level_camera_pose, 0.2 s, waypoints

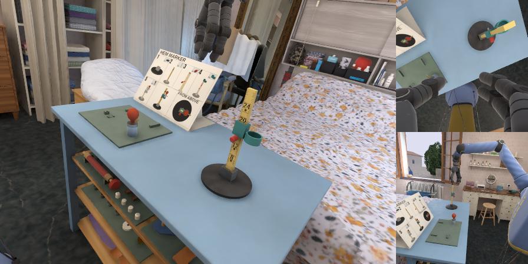R 26 57 618, -7 100 1, 29 3 -96, 62, tips 0 -43 177, 15 42 178, -15 41 178. Base. Camera 422, 8 43 90, 98 -18 0
R506514405493600501529503404062t500500500i500500500m500500500 B500500500

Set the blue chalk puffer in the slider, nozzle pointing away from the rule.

R495518411493600501544503410062
